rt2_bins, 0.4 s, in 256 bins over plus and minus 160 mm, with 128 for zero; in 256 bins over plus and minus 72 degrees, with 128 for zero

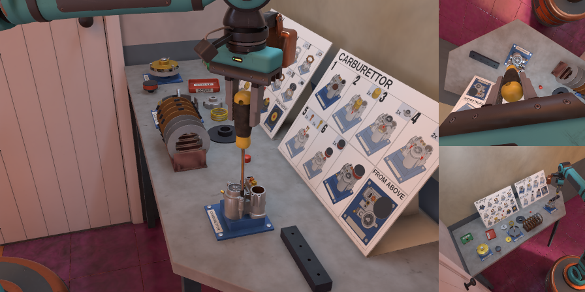R 707 -195 261, 0 0 -100, -69 73 0, 33. Camera 527 -830 581, 18 85 -50, 98 -21 0

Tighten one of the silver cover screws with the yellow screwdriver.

0 126 127 128 128 128 210 201
